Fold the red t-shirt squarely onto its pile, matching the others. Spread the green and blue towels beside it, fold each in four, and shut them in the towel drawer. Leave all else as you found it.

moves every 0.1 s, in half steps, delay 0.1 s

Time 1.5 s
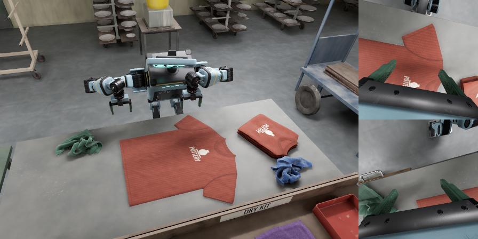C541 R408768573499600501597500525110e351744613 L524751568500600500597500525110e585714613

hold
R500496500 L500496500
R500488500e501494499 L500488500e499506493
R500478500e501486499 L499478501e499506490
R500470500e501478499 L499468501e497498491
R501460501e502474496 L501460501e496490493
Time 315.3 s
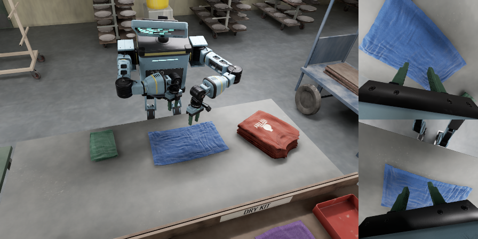C541 R498756572494600494569509572049e430702548 L533757539494600493431491428048e595699593

B492519521
B494516517
B495512512
B497508508
B499504505
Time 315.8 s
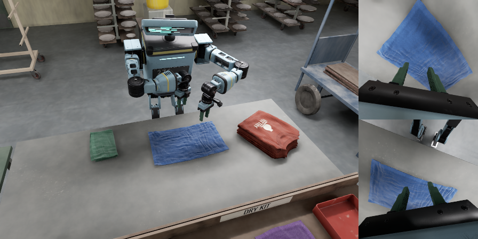C541 R511756578494600493565509576049e443702551 L547757547494600493435491424048e605699605

hold
hold
hold
hold
R500500500
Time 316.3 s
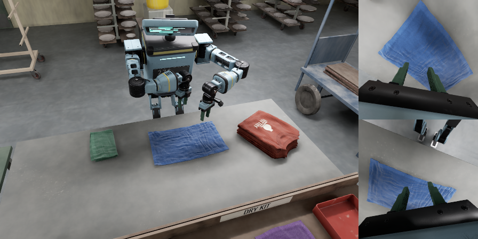C541 R510756578494600493565509576049e443702551 L547757547494600493435491424048e605699605

R496500493500496500500 L503500500500496500500
R488502484500492500500 L506502500500492500500
R476502468501484499500 L513502502501486499500
R466504452501478499500 L520502503503478500500
R458504441503472500500 L525504504503472500500
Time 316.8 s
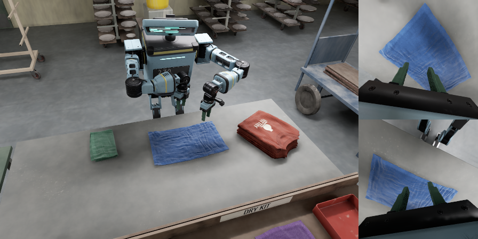C541 R506756572496600494556508583049e436702549 L549757548495600493444492418048e607700606

R452504435501468501500 L528506504503468500500
R451504433501466499500 L528504504503466500500
R451504433501466499500 L530504505503466500500
R450504432501468501500 L528504504504466499500
R450506432501468501497 L528504504504468499497
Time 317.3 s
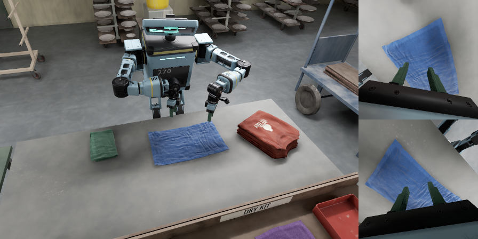C541 R492757554497600495528505596049e417701549 L557758549497600495473495404048e610700610

R450506432503466500500 L530504505503468500500
R450504432503466500500 L530506505503466500500e511496512
R450504432500466500500 L528504504503466500500
R450504432500466500500e460492510 L528504504501468499500
R450504432503466500500e466492510 L527504505503468497500
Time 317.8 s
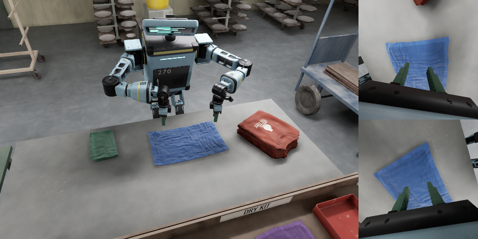C541 R479759535499600498496502600046e404701552 L565760550499600497504497400045e613700613

R451504433503466500500e471496508 L530504505504468499500
R455506441503470500500 L527506505503470500500
R462504448500474500500 L521504502503474500500
R474500464500482500500 L514500500500482500500
R484502480500490500500 L510502502500490500500
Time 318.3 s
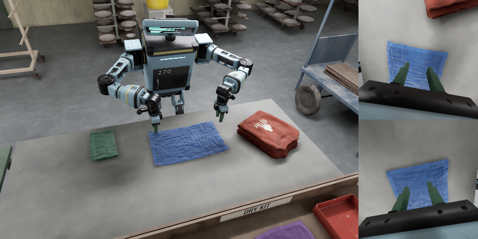C541 R468759521500600500471500596046e398701554 L572761551500600499529499404045e614701615

R493502490
R497500497500498500500 L500500500500498500500
hold
hold
hold
hold
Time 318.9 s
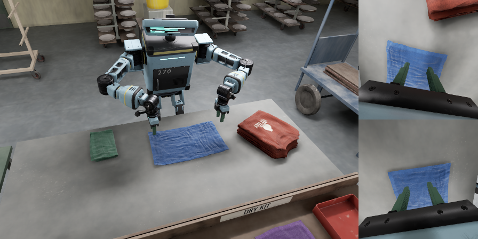C541 R467760519500600500469500595046e398701554 L572761551500600500531500405045e615701616

R500504500 L500502500
R500508500 L501508501
R501516501 L500516503
R501524501 L500524503
R499532501 L499532501
R499538501 L499540501
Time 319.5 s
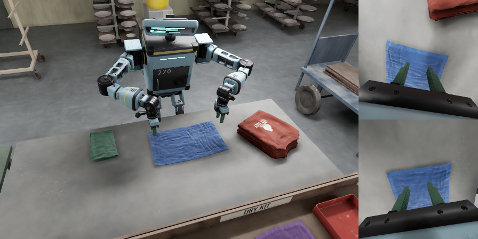C541 R467765520500600500469500595046e398703554 L572766551500600500531500405045e615703616

R499546501 L500546503500502500500
R500548503499502501500 L501548504
R500550503e504516502 L498550504e496516498
R500550503 L498550504e494514497
R500550500 L499550501
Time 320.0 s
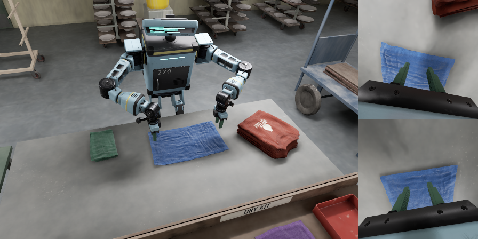C541 R466777520500600500470500595046e399709554 L572778552500600500530500405045e614708616

R499550501 L499550501500502500500
R499550501 L499550501
R501548501 L500548500
R500546500 L501548501
R500542500 L501544501
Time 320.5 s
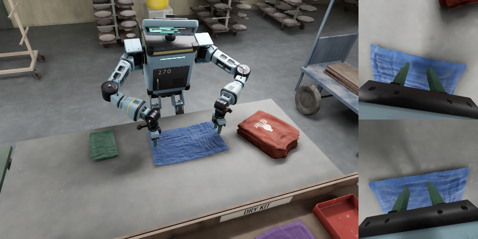C541 R466790520500600500470500595046e401715555 L572792552500600500530500404045e611715615

R499536501 L500534500
R499528501 L499526499
R500518500 L500518500
R501510499 L500510500
R500506500500502500497 L500508500500500500497
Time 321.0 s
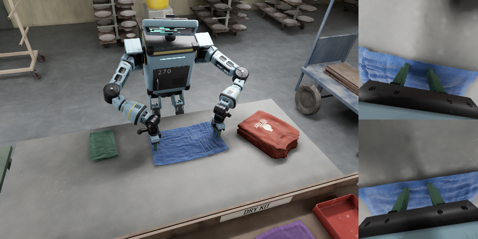C541 R466797520500600500470500595046e403719555 L572799552500600500530500404045e610718615

R500506500500500500508 L500508500500500500496
hold
hold
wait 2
R500506500501500499497
hold
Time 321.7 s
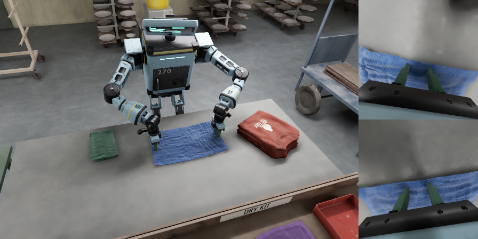C541 R466798520500600500470500595044e403719555 L572799552500600499530499404042e610718615

R500506500500500500500
hold
R500506500500500500497 L501506501500500500495
R500506500500500500497
hold
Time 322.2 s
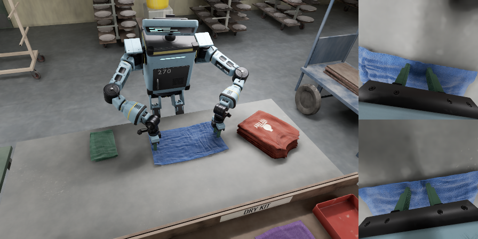C541 R466798520500600500470500595038e403719555 L571799552500600499530499404037e610718615

hold
R499506501500500500492 L500506500501500499493
hold
hold
hold
R500506500501500501494 L501508501501500501494
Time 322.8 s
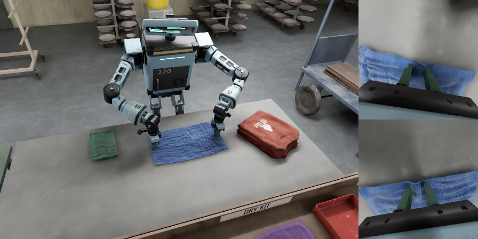C541 R466797520500600500470500595030e402719556 L571799552501600500530500405030e610718614

hold
L501506501500500500500
hold
R499506501500500500493 L500508500500500500493
hold
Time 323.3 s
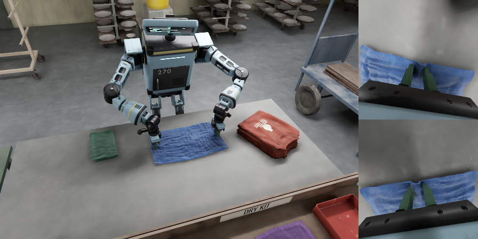C541 R467797520500600500470500595018e403719555 L571799552500600500530500405017e610718615

L501506501
hold
R500506500500500500494 L501508501500500500494
hold
hold
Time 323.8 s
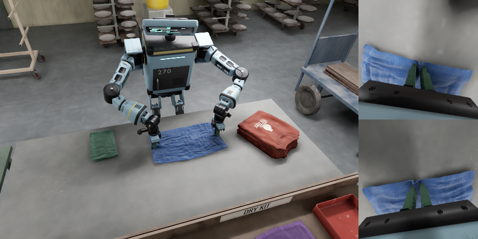C541 R467798520500600499470501595012e403719556 L571799552500600499530499404012e610718615

hold
R499506501503500500496 L501506501503500500496
hold
hold
L501506501500500500500
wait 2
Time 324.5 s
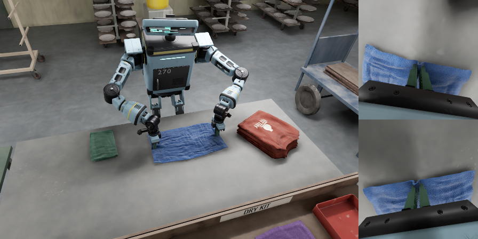C541 R467797520500600500470500595008e403719555 L572799552500600500530500404007e610718615

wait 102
R499502501 L501502501
R499496501 L501496501
R499486501500500500495e496486498 L501486501500500500495
R499472501 L501472501
R499462499 L501462501
R497462500 L501460501
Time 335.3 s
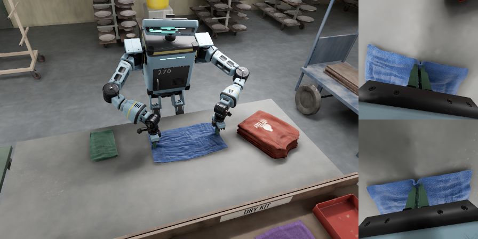C541 R466793520500600500470500595004e401715555 L572794552500600499530500404004e612716616

R497460500 L501458501e508474500
R499458499 L503458500
R499458499 L503458500
R499458496 L504460499
R499460496 L503460497
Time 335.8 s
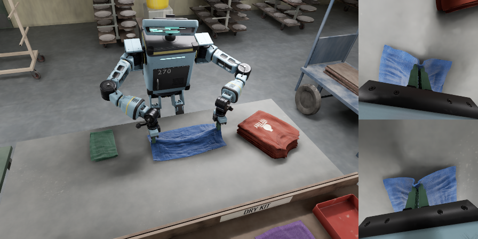C541 R466782520500600500470500595004e399710555 L573783553500600500530500404004e614710616

R499458496 L502458496
R500458494 L503458497
R502458496e500476497 L503460497
R500460494e502474496 L503460494
R500460492 L503460492
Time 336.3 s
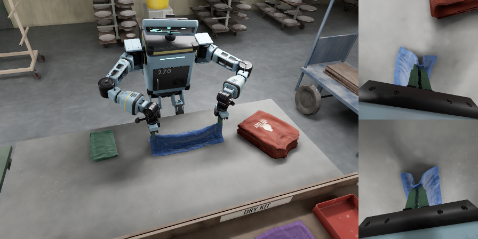C541 R466770519500600500470500595004e398704554 L573771552500600500530500404004e615705616

R500462489 L505460490
R503460486 L505460487
R505466487 L505464487
R503470489 L503470489
R503478492 L503480492
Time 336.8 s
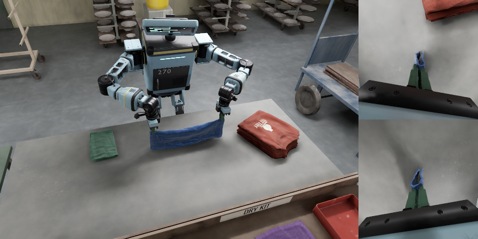C541 R466760516500600500470500595004e399700553 L574761549500600500529500404004e614701615

R502488496 L502488496e499488496
R500496497
hold
L500500500
R500500500
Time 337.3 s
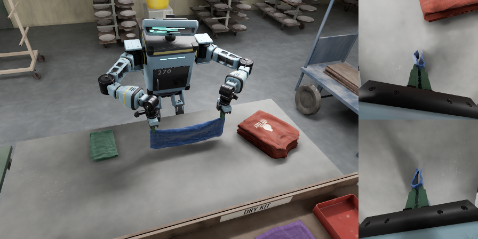C541 R467757515500600500470500595004e400700553 L575758548500600500529500404004e614699615

hold
hold
hold
hold
hold
